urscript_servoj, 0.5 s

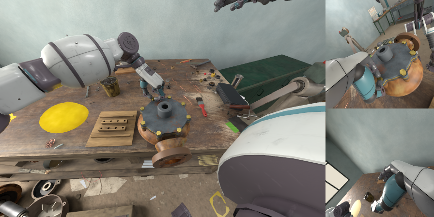R joints 33 137 -50 88 -134 -66 -34, 546 -679 507, 31 87 -38, 94 -34 -2, 84, tips 21 6 153, 30 110 155, 6 110 155. L joints 116 3 -89 83 126 -79 -74, 546 -268 180, -3 -1 -100, 88 48 -4, 4, tips 25 -40 133, 27 -71 136, 9 -56 79. Torso joints 426. Base. Head -38 48. Camera 201 -49 558, 53 -42 -74, -62 -78 0
servoj([0.5797, 2.3943, -0.8743, 1.5348, -2.3326, -1.1541, -0.5913]) # right
rq_move(75) # right
set_thumb([0.021, 0.006, 0.153]) # right
set_index([0.030, 0.110, 0.155]) # right
set_middle([0.006, 0.110, 0.155]) # right
servoj([2.0310, 0.0522, -1.5519, 1.4496, 2.1912, -1.3800, -1.2999]) # left
rq_move(247) # left
set_thumb([0.025, -0.040, 0.133]) # left
set_index([0.027, -0.071, 0.136]) # left
set_middle([0.009, -0.056, 0.079]) # left
set_torso([0.426])
set_base([0.000, 0.000, 0.0000])
set_head([-0.6696, 0.8372])

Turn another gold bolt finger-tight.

servoj([0.5792, 2.3943, -0.8734, 1.5339, -2.3322, -1.1545, -0.5904]) # right
rq_move(76) # right
set_middle([0.005, 0.111, 0.155]) # right
servoj([2.0276, -0.0518, -1.5478, 1.3201, 2.2113, -1.6237, -1.5802]) # left
rq_move(255) # left
set_thumb([0.027, -0.059, 0.124]) # left
set_index([0.031, -0.053, 0.125]) # left
set_base([0.000, 0.000, 0.0001])
